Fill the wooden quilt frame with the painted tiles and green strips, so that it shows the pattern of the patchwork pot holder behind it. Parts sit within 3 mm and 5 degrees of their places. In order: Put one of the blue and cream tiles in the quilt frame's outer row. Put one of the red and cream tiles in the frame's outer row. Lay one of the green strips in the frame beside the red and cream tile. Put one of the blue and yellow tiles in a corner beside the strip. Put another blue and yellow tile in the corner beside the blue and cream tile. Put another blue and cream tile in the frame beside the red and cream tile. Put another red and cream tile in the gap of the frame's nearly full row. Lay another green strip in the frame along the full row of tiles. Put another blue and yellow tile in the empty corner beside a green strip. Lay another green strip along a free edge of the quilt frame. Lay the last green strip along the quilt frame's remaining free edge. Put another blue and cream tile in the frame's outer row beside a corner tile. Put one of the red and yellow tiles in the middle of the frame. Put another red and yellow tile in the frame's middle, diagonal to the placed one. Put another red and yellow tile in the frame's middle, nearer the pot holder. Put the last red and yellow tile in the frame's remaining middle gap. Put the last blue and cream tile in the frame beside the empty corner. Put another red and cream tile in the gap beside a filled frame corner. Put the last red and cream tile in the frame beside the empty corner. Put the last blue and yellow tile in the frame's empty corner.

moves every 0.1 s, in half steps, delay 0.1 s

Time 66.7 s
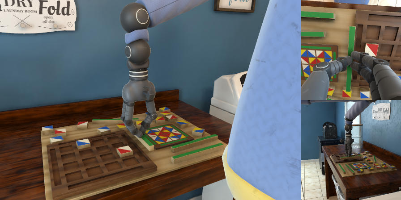C518 R492584423502600502411502454000t500492676i515509677m485509678e572452478

R486518479
R495514490
R500506497
hold
hold
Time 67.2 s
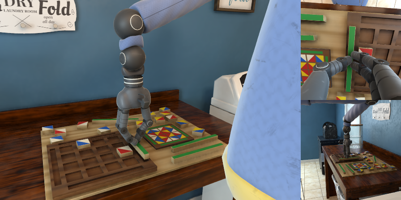C518 R489588420501600502411502454000t500492676i515509677m485509678e566456477

hold
R500502494
R500504494
R500506494501502499500
R500506497e493500499
R500506497
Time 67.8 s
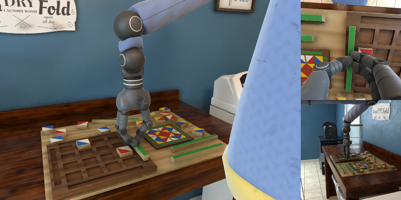C518 R489589419502600502411503454000t500492676i515509677m485509678e565457476

R500506497
R500506497
R500506497
hold
hold
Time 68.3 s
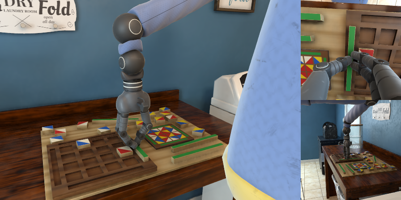C518 R489591420502600502411503454000t500492676i515509677m485509677e564458476

hold
Rt500506497m500495498
R500496497t500502498i500499499m500498499
Rt500495500i500504500m500504500
R500494497t500490501i500507501m500507501
R500490497i500507501m500508501
R501484499m500505501
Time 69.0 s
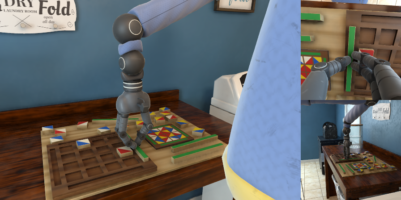C518 R489591420502600502411503454002t500487676i515512677m485512677e564458476

R507480507t500491500i500509500m500509500
R518478519i500508500m500508500
R533484538
R544492553e573488521
R554498568e590492523
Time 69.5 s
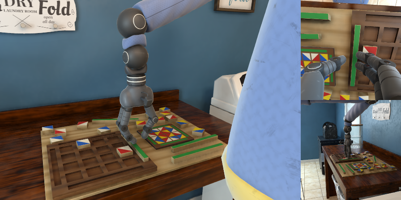C518 R493587424502600502411503454025t500475677i515523678m485523678e571455478

R559498575e597494521
R562498578500500500500e598494517
R562496578e601494514
R563498576500500500500e600498509
R562496578e592494506
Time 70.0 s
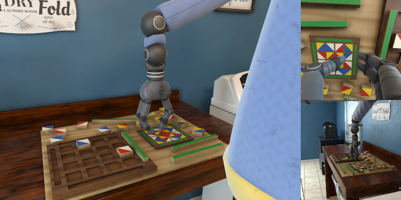C518 R508587444501600501411502454027t500475677i515524678m485524678e594453482

R560496576e589496503
R562498578501502501500e588498499
R563502576e585502496
R562500578e583500495
R556502570500500500500e570502494
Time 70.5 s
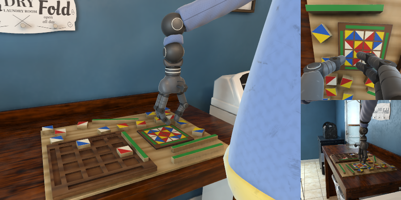C518 R525587464500600501411501455027t500475677i515524678m485524678e618451482

R547504562e556502495
R533506541e534504496
R519502523
R509500508
hold
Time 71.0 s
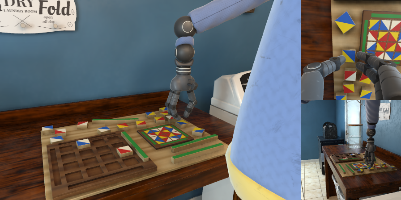C518 R536589478500600500411501455027t500475677i515524678m485524678e630452481

hold
hold
R498512496499498501500
R498524496
R500526497
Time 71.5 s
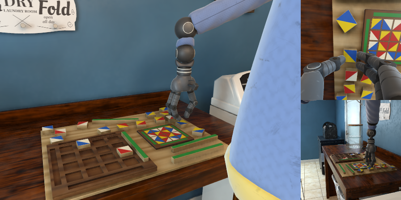C518 R536591479500600500411500454027t500475677i515524678m485524678e631452481

R500520497
hold
hold
hold
Rt500504500i500495500m500495500
R500500497
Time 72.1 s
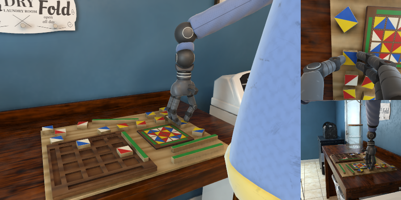C518 R536594479500600500411500454027t500475676i515524678m485524678e630455481

Rt500505500i500495500m500495500
Rt500505500i500495500m500494500
Rt500499500i500495500m500494500
Rt500501500i500499500m500499500
Rt500504498i500497498m500497498
Rt500508498i500496498m500495498
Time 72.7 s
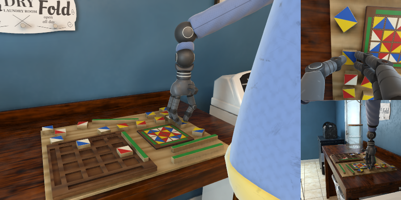C518 R536594479500600500411500454019t500477677i515519679m485519679e630455481

Rt500509497i500494498m500493498
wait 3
R500492497
R500480497
R498462496
R497450494e507476498
R485450487e494476500
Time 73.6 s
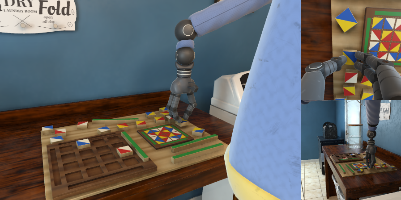C518 R536591479500600500411500454019t500478677i515519678m485519679e631453481

R469458477e473482503
R449478464e451494507
R430490455e425500508
R418496447e417504508
R415496445e410508504
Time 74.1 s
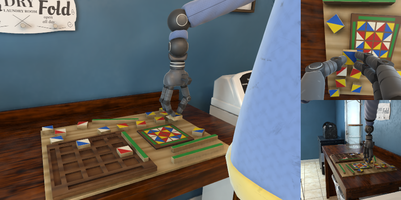C518 R528583474500600500411500454019t500478677i515519678m485519679e622449482

R414496443e407504502
R412498442
R412496442
R415498442
R415496445e412508490
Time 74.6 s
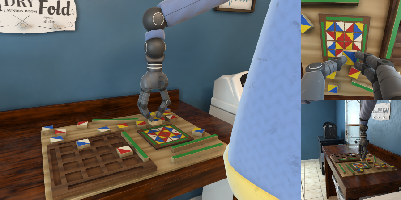C518 R503583459500600500411500454019t500478677i515519678m485519679e597450482

R412496442e407504486
R412498442e406506482
R414498443e413512480
R420498449e417512478
R428502454e424512477
